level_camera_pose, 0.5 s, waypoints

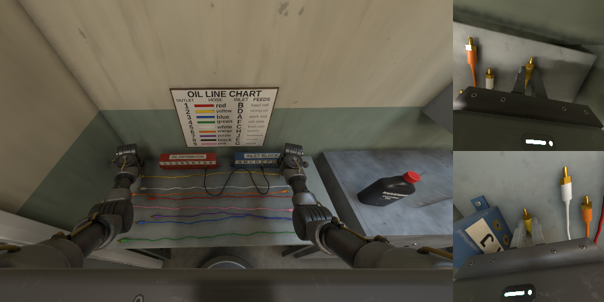R 304 757 462, 4 100 6, -6 6 -100, 12. L -474 755 447, -17 99 0, 0 0 100, 12. Base. Head 0 50. Camera 771, 0 77 64, 100 0 0
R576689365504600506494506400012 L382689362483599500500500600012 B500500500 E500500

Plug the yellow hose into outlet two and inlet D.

R571673358502599514535513407000 L388673354485598515538492592000
